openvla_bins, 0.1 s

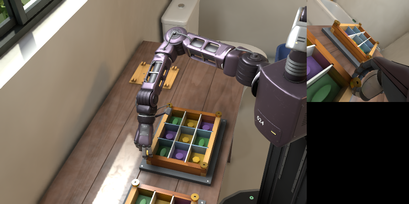R -14 183 1290, 8 74 66, -19 66 -72, 16, tips 7 26 103, 21 52 104, 5 57 105, -8 34 48, -18 34 44. Base. Camera 1076, -7 -74 -67

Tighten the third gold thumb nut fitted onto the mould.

128 128 128 129 139 137 3 128 128 128 128 128 128 128 128 128 128 128 128 128 128 128 128 128 128
